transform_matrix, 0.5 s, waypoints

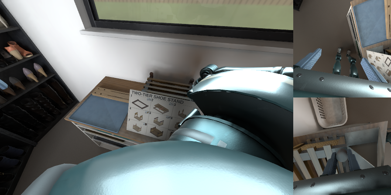R 190 -542 209, 0 0 -100, -58 81 0, 28. L 527 169 496, 0 0 -100, 0 -100 0, 110. Base. Head -42 47. Camera 88 -53 673, 51 -46 -73, -67 -74 0
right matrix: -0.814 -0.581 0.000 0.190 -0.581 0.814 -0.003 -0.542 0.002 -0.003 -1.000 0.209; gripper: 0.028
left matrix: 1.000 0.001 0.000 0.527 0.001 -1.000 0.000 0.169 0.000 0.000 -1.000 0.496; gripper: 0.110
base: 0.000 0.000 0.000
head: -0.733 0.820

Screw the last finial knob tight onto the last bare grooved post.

right matrix: -0.981 -0.196 0.003 0.190 -0.196 0.981 0.000 -0.543 -0.003 -0.001 -1.000 0.208; gripper: 0.043
left matrix: 1.000 0.000 0.000 0.526 0.000 -1.000 0.000 0.169 0.000 0.000 -1.000 0.496
head: -0.729 0.819
